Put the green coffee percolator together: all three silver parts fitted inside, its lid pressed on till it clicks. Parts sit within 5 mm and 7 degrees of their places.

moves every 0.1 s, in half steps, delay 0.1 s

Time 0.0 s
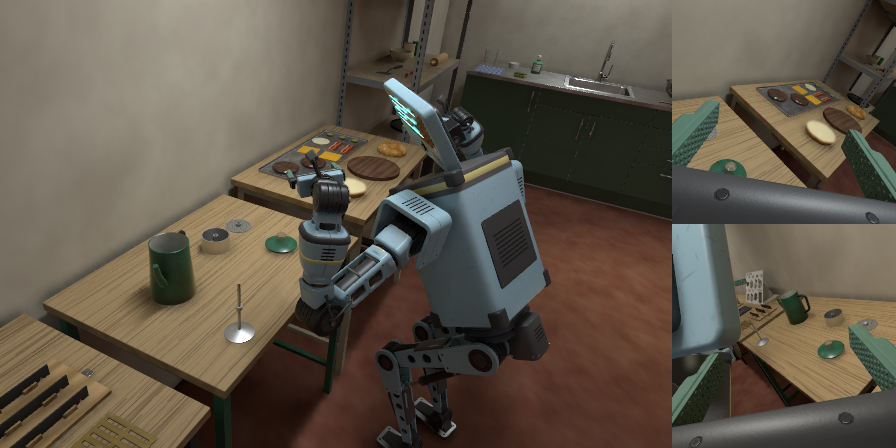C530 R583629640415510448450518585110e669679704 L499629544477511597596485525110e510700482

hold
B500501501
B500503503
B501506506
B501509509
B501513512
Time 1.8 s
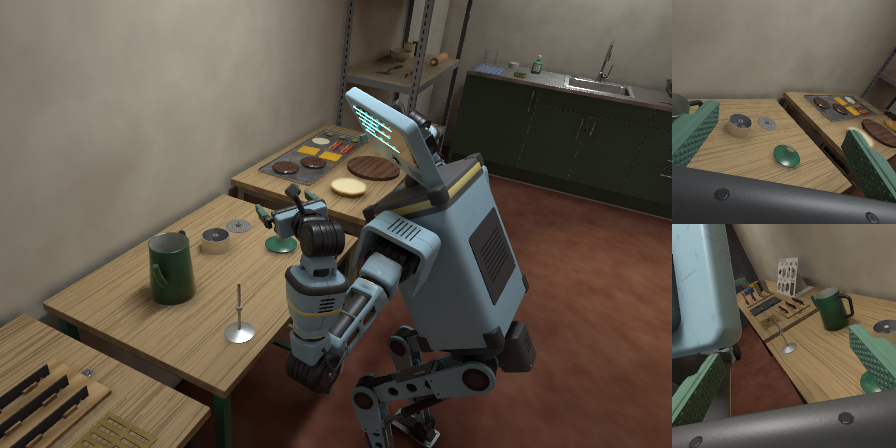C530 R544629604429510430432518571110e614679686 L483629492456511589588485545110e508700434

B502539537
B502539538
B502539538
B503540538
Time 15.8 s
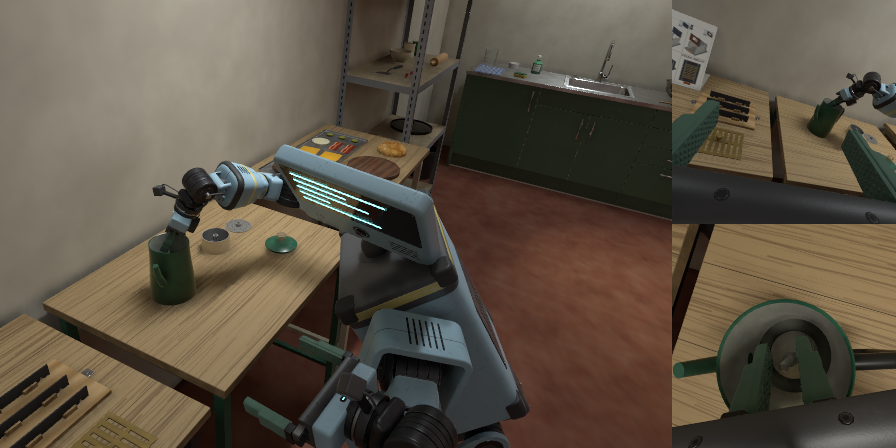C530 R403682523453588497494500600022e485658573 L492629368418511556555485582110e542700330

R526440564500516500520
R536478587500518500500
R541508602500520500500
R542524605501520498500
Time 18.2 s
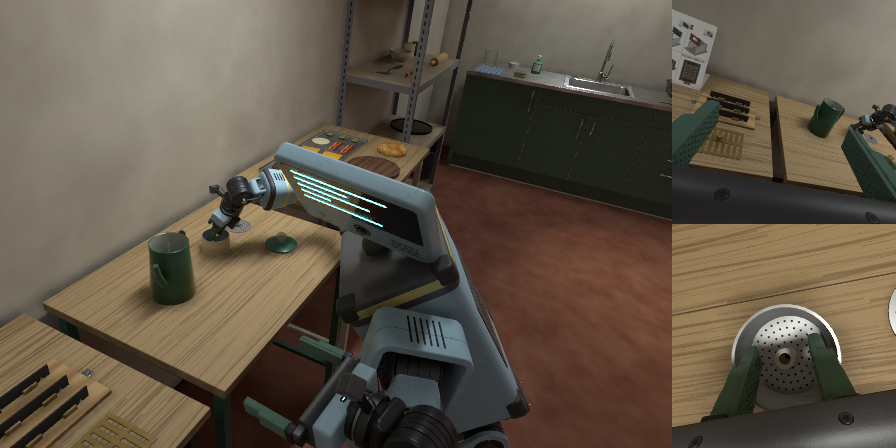C530 R422715585457589518539500592042e516672605 L492629368418511556555485582110e542700330

R500504500
hold
R500500500500500500460
R500500500500500500460
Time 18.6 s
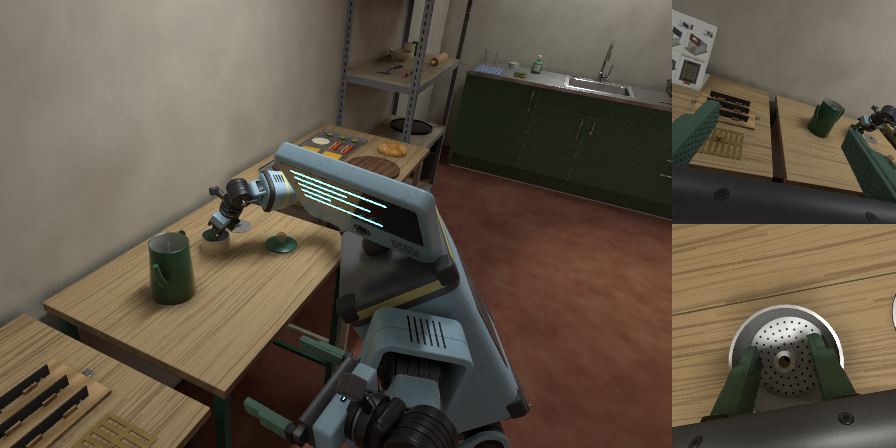C530 R421716585457588518539500592042e516673605 L492629368418511556555485582110e542700330

R500500500500500500461
hold
hold
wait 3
R499470497500496500500
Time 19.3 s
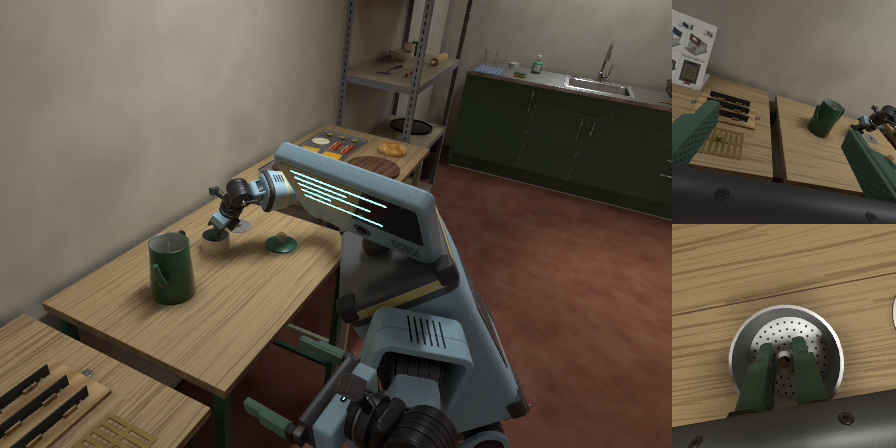C530 R421716585457588518539500592016e516673605 L492629368418511556555485582110e542700330

R498438495500490500500e499474502
R496414488500484500500
R495406481500482500500
R490404470500480500500
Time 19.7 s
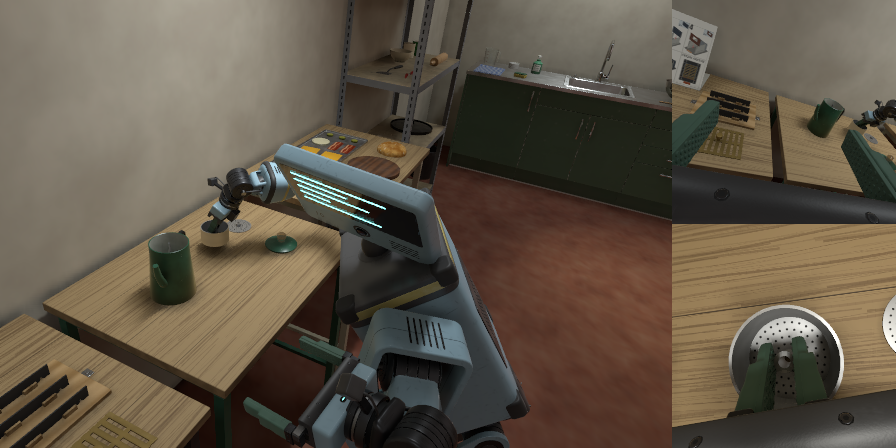C530 R421705583456588516533500594016e516669605 L492629368418511556555485582110e542700330

R488410461500480500500
R486416449500480500500
R483422440500480500500
R480432430500480500500e459466469
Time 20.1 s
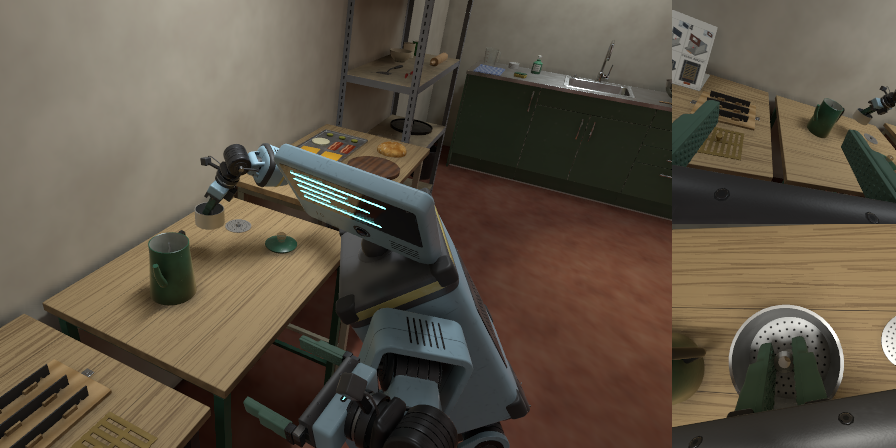C530 R419685575454588509519500598016e510663601 L492629368418511556555485582110e542700330

R479440423500480500500e457466462
R477450418500480500500e458474460
R475460415500480500500e457474455
R476474424500484500500e464484460
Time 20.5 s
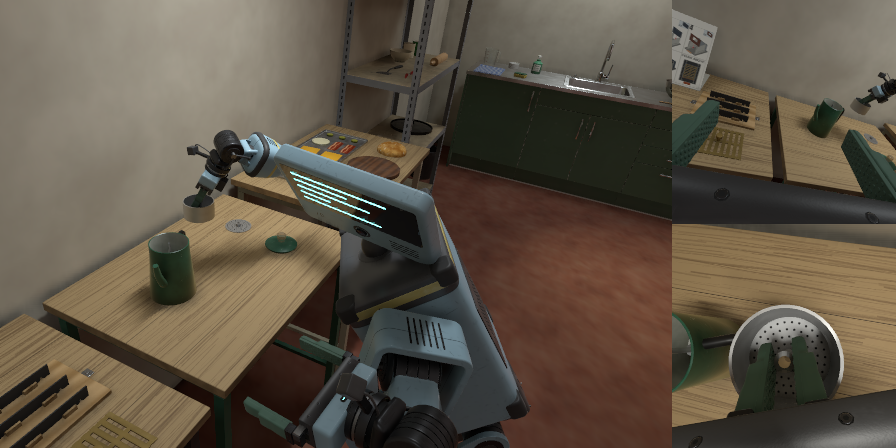C530 R414672559453588502503500600016e501656593 L492629368418511556555485582110e542700330

R482484437499488502500e472490467
R491490464499492502500
hold
R500498500
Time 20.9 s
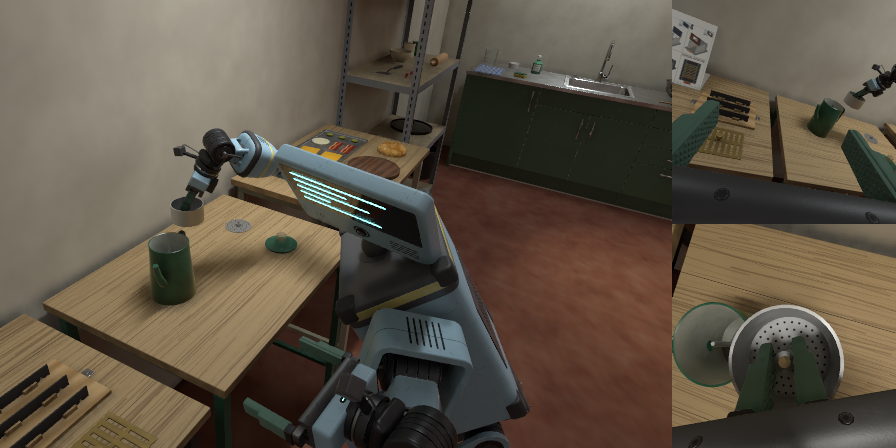C530 R411668546453588497494500600016e495653586 L492629368418511556555485582110e542700330

hold
hold
hold
R490500470
R480500436
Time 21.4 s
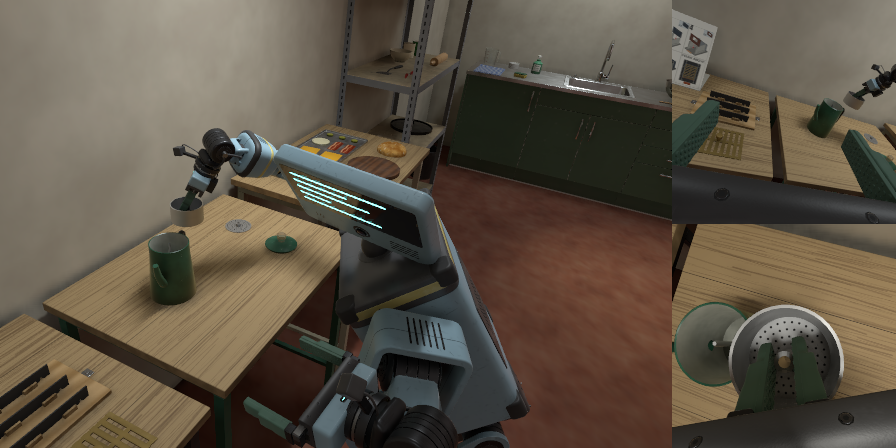C530 R411668546453588497493500600016e495653586 L492629368418511556555485582110e542700330

R474504412
R471506409
R477516427
R486524449
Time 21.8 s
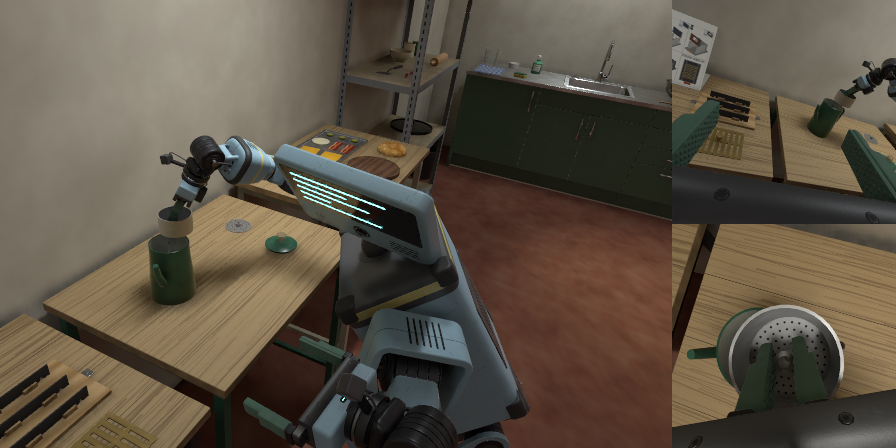C530 R406669529453588497494500600016e487651575 L492629368418511556555485582110e542700330

R492526476500500500500
R497520492
R500518500
R500520500
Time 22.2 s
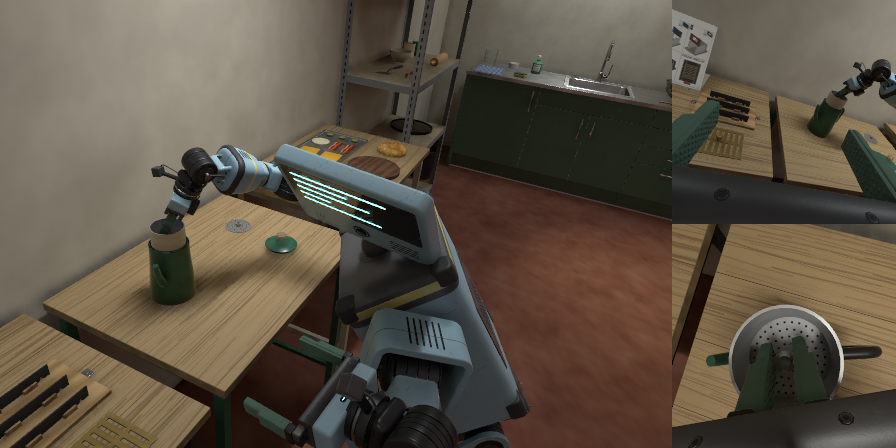C530 R403674522453588497493500600016e484653571 L492629368418511556555485582110e542700330

R500530500
R500542500
R500558500
R502566501
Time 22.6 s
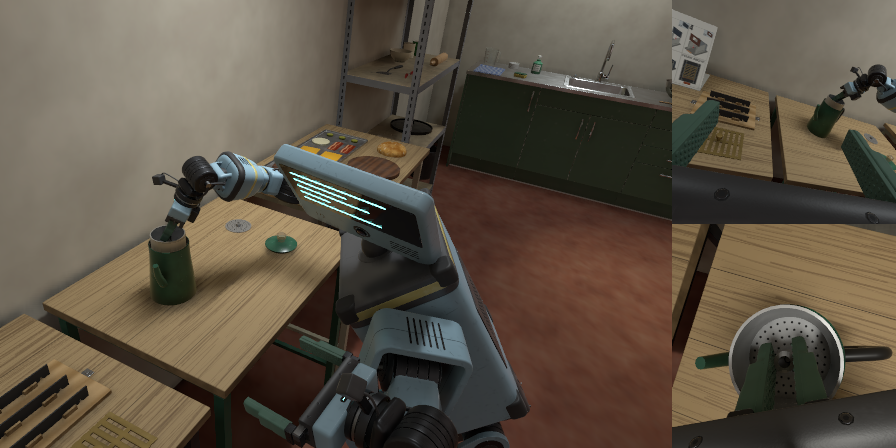C530 R403680522453588497493500600016e484657572 L492629368418511556555485582110e542700330

R502554501
R500536500
R500516500
hold
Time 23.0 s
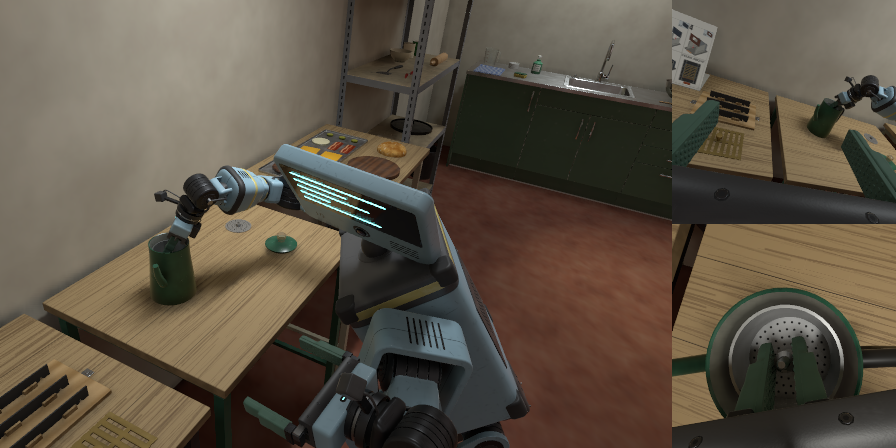C530 R404692522453588497493500600016e485663574 L492629368418511556555485582110e542700330

hold
R500502500500500500515
hold
hold
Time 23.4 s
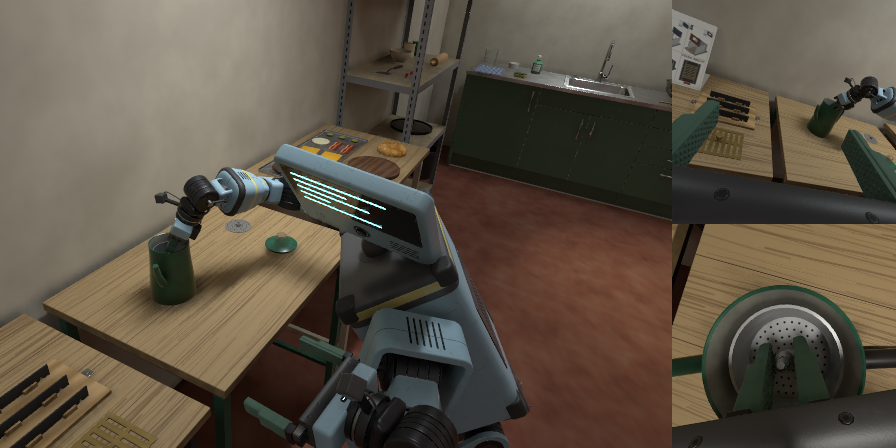C530 R404692522453588497493500600025e485663575 L492629368418511556555485582110e542700330

hold
R500494500
R500464500
R500432504
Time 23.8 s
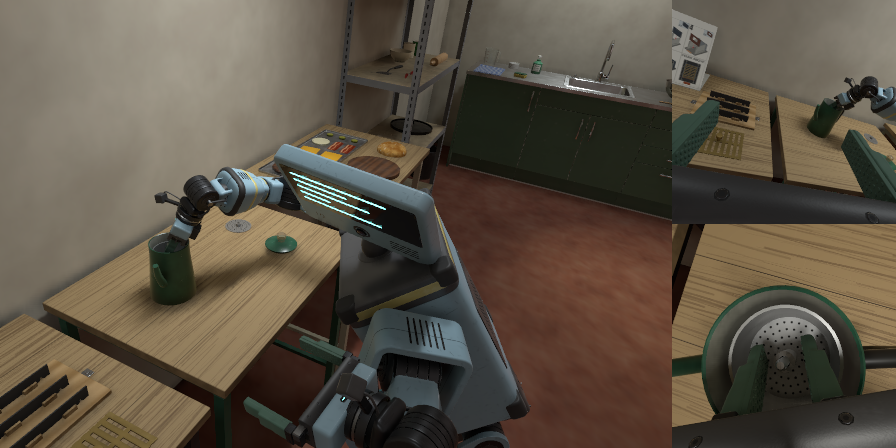C530 R404691522453588497493500600031e485663575 L492629368418511556555485582110e542700330

R508418523500506500500
R520428549500514500513
R529460578500520500500e533478543
R539494597500520500500e545498565
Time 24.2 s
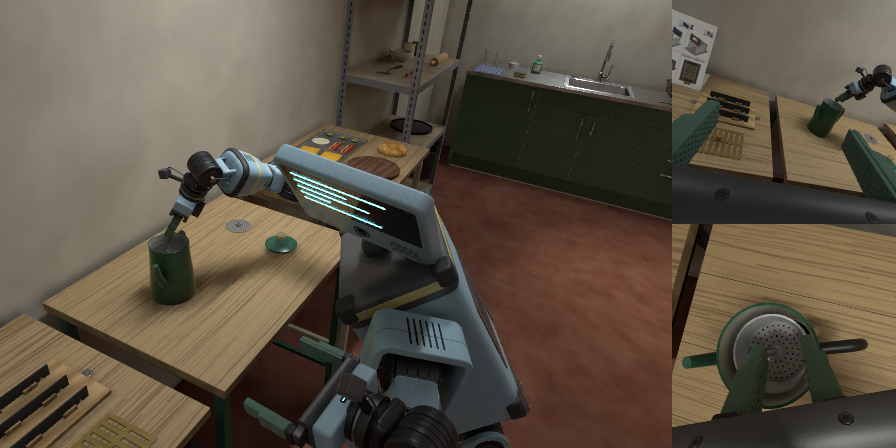C530 R406676529453588500500500600038e486656575 L492629368418511556555485582110e542700330

R541516604500520500500e552512570
R541524604500520500500
R539530602501520498500
R540532600501520498500
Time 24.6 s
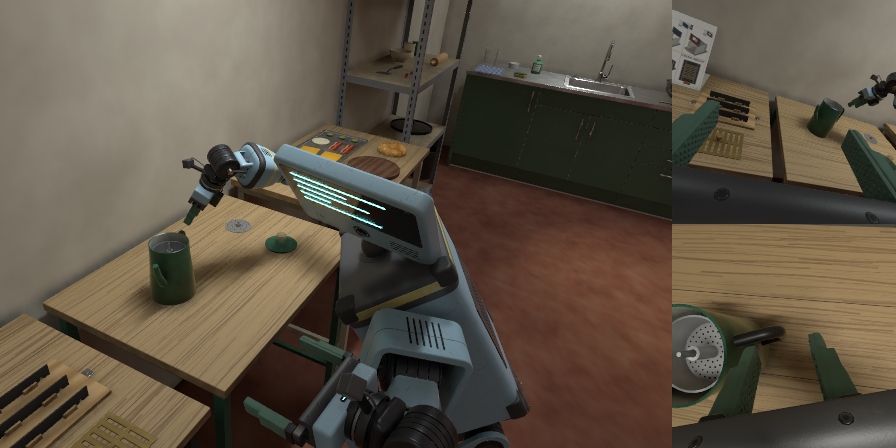C530 R415679552453588507515500599044e497657590 L492629368418511556555485582110e542700330

R540536600500522500500
R540536600500522500500
R538538599500520500500
R539540597500520500500
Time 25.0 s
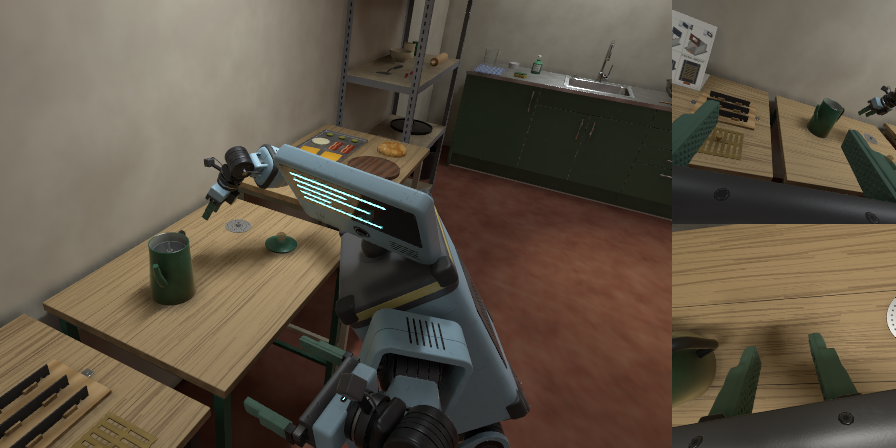C530 R423687574455588515531500595044e510662601 L492629368418511556555485582110e542700330

R539540597501520498500e560512532
R540542600501520498500e561504531
R539542597500520500500
R540542595500522500500
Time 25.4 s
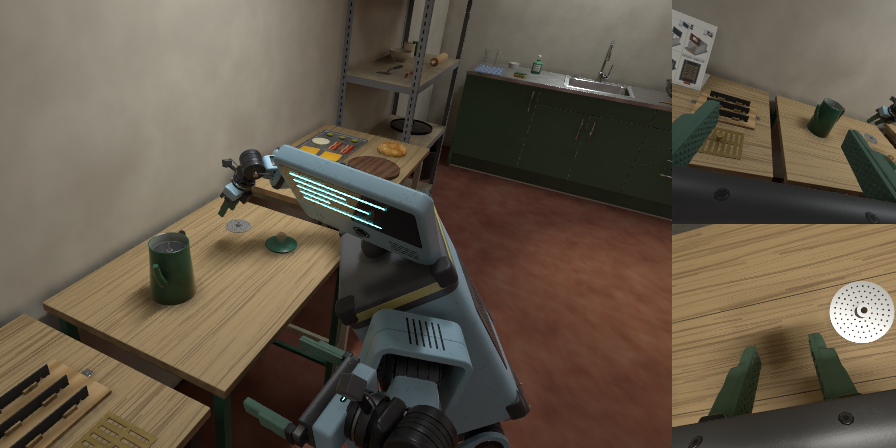C530 R432696595458588521545500589044e524665609 L492629368418511556555485582110e542700330

R539540597500522500500
R538544595500520500500
R534538582500516500500
R527530567502514501500
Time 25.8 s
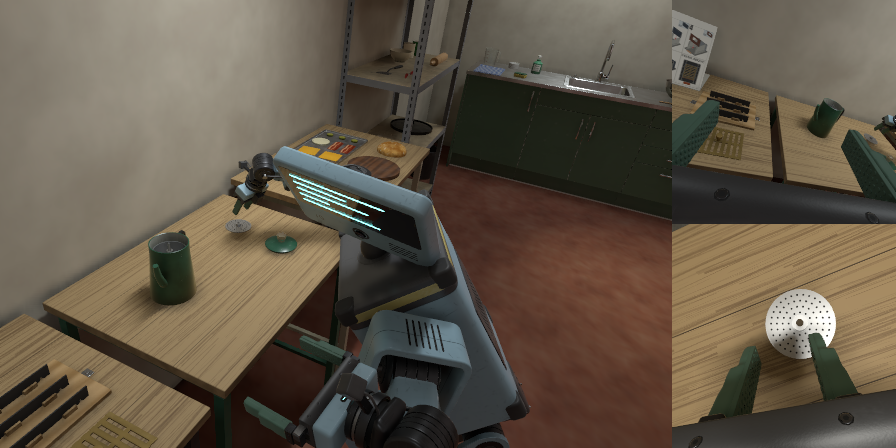C530 R441706617462588527559500581044e537668613 L492629368418511556555485582110e542700329

R516516536
hold
R500500500
R498500499
R496504499
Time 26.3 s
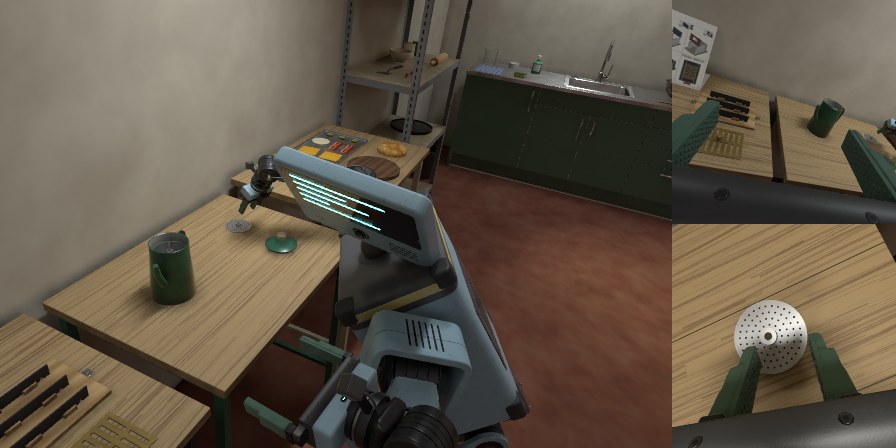C530 R443708622463588529562500579044e540668614 L492629368418511556555485582110e542700329

R482524497
R467546496
R465556497
R470554499
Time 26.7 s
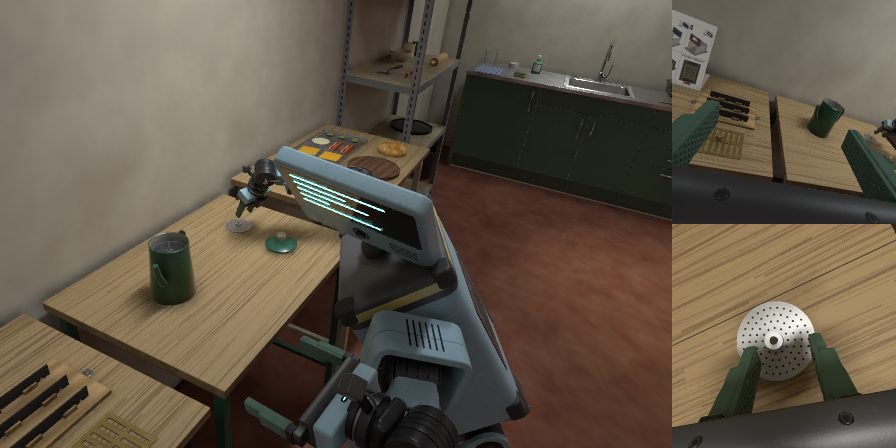C530 R439713622463588529562500579044e536670613 L492629368418511556555485582110e542700329

R482542502
R490528503
R495512502
hold
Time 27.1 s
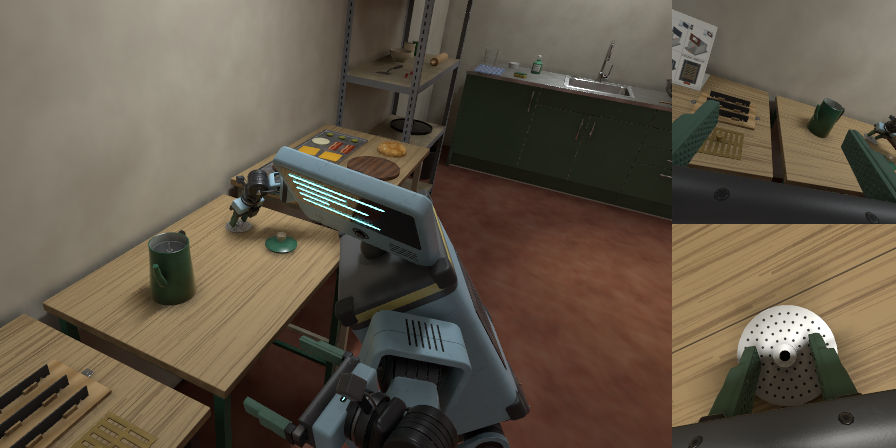C530 R434722622463588529562500579044e532672612 L492629368418511556555485582110e542700329

hold
R500500500500502500460
R502500501500502500460
R500500500500500500461
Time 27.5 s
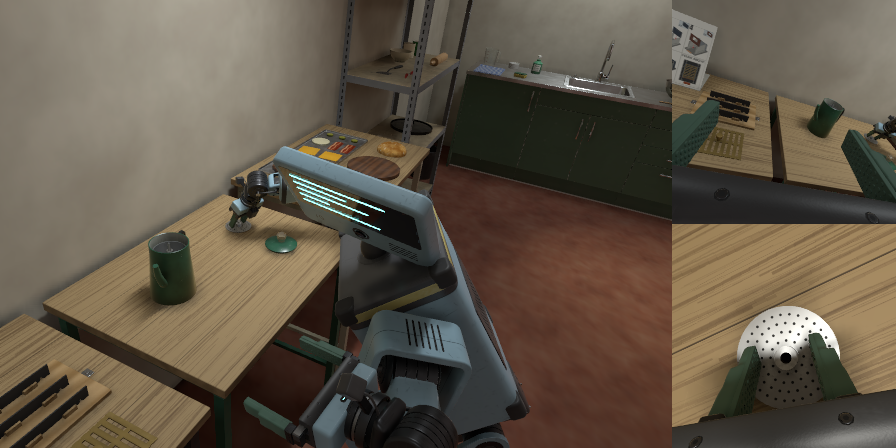C530 R434723622463588529562500578039e532672612 L492629368418511556555485582110e542700329

hold
hold
hold
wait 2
R497466490500494500500
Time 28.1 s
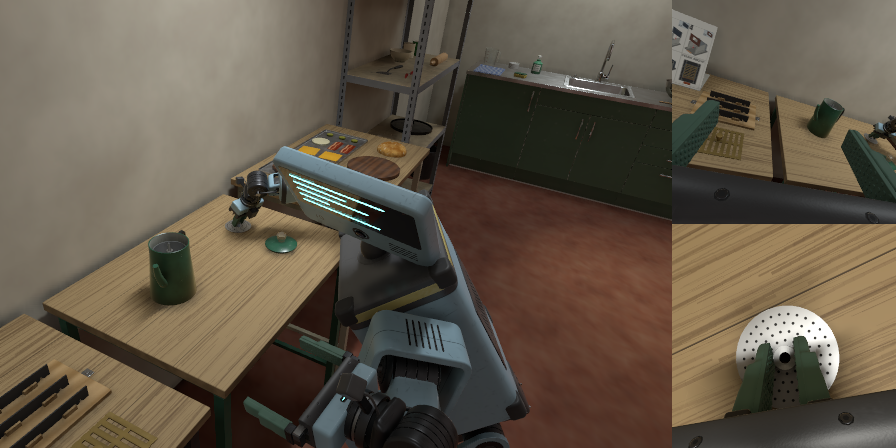C530 R434723622463588529562500578019e532672612 L492629368418511556555485582110e542700329

R492432477500486500500
R487416456500482500500
R478418435498478499500
R475424421500476500500e469478490
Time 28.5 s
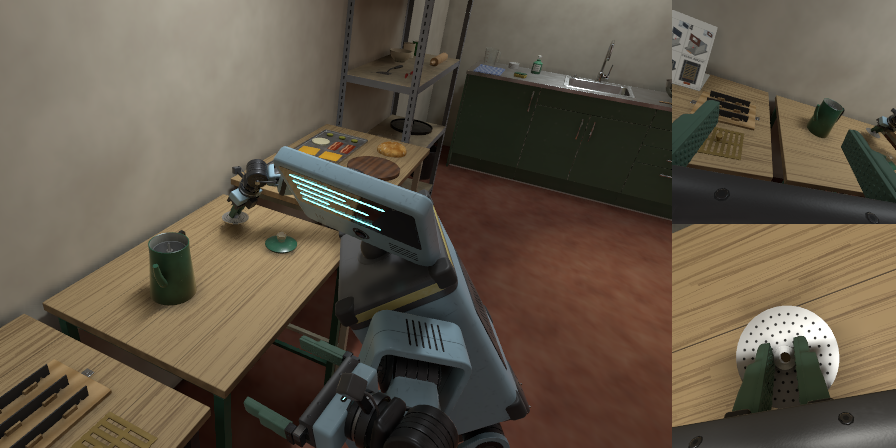C530 R432709615460588525553500585019e531670612 L492629368418511556555485582110e542700329

R472432414500476500500
R471438409500478500500
R470442407498476499500
R469446404500476500500
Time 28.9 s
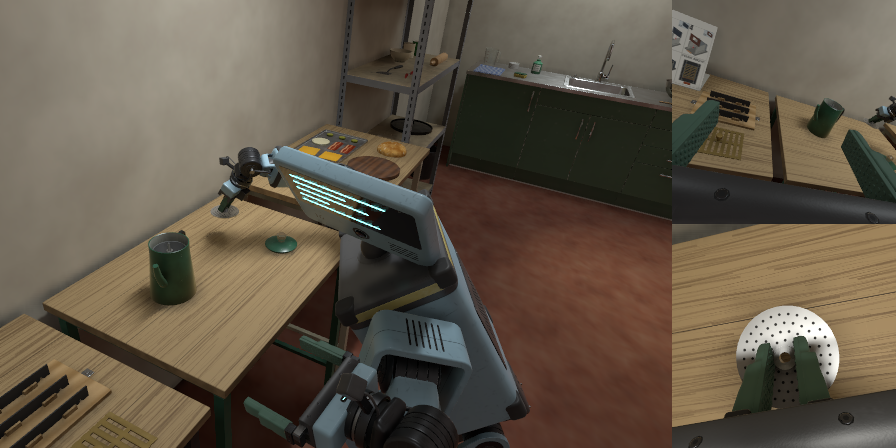C530 R426694596456588518538500593019e523666609 L492629368418511556555485582110e542700329

R470450402500476500500
R470454402500476500500e448476469
R469456399500478500500e446474463
R468462397500478500500e446478462
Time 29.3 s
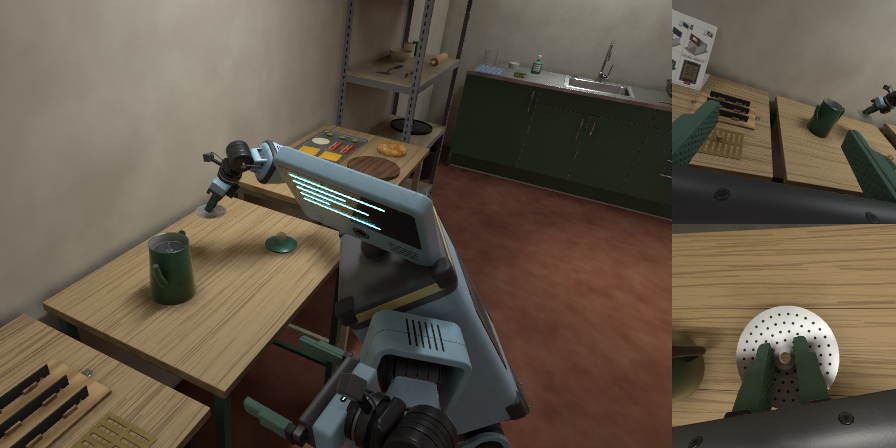C530 R420683575454588510521500598019e512662603 L492629368418511556555485582110e542700329

R468466397500476500500
R468470395497476501500
R468476397499478502500
R472484407500480500500
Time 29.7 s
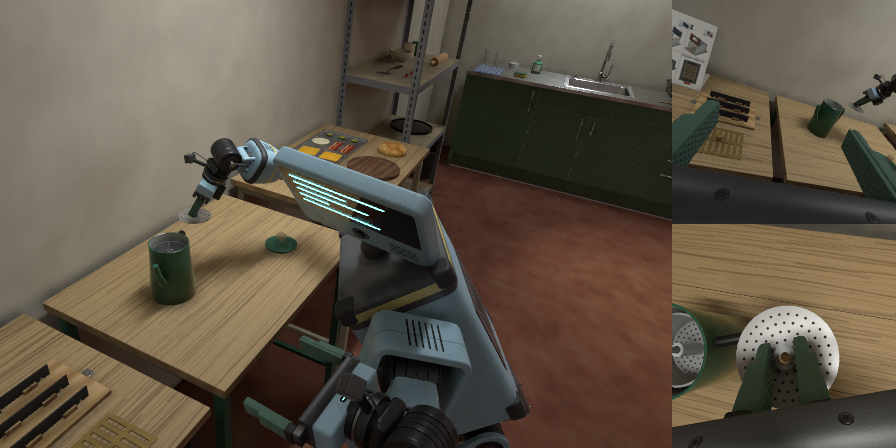C530 R413677552453588501503500600019e500658593 L492629368418511556555485582110e542700329

R478490425500484500500
R488496459499490502500
R496500488
hold
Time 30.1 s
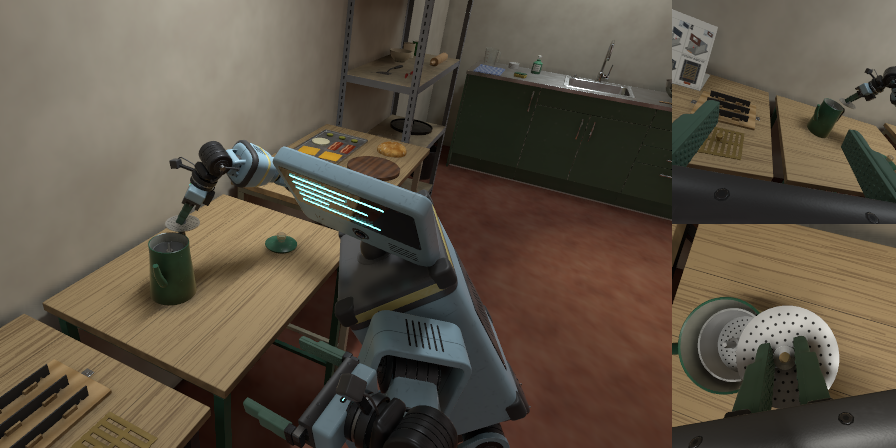C530 R409675539453588497493500600019e493656584 L492629368418511556555485582110e542700329

hold
R490500470
R482502441
R477508427501500498500
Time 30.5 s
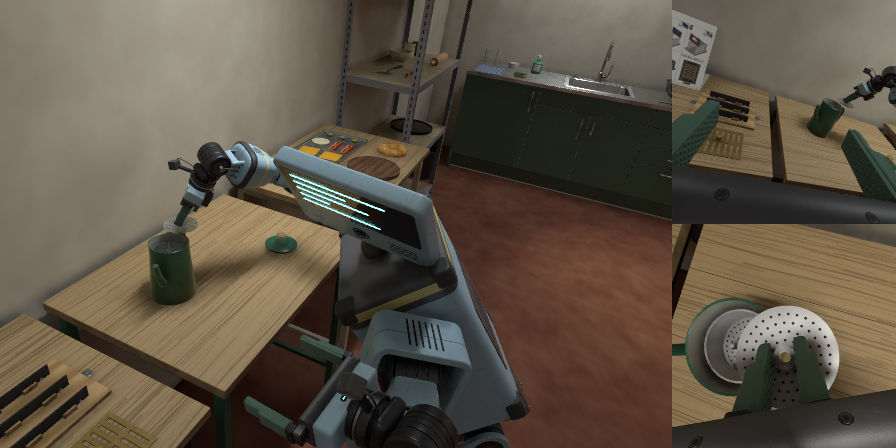C530 R408675535453588497493500600019e491656583 L492629368418511556555485582110e542700329

R478516431e470494451
R484522453
R492524477
R498522493
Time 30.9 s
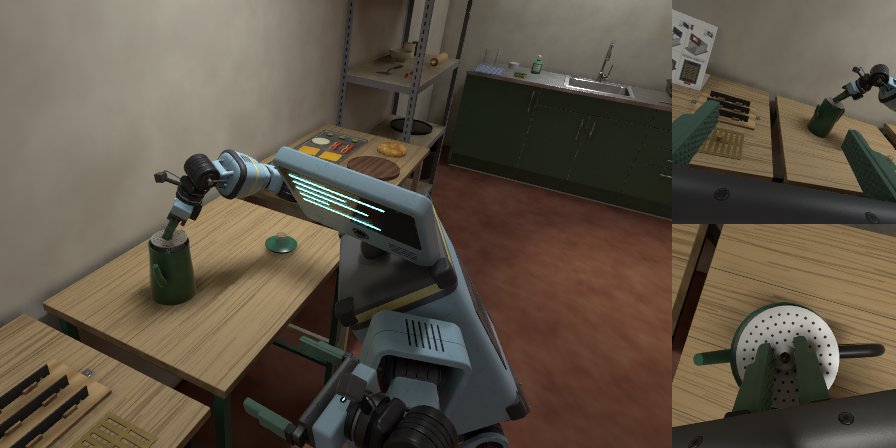C530 R404678523453588497493500600019e485655573 L492629368418511556555485582110e542700329

R501518498
R500516500
R500520500
R500524500
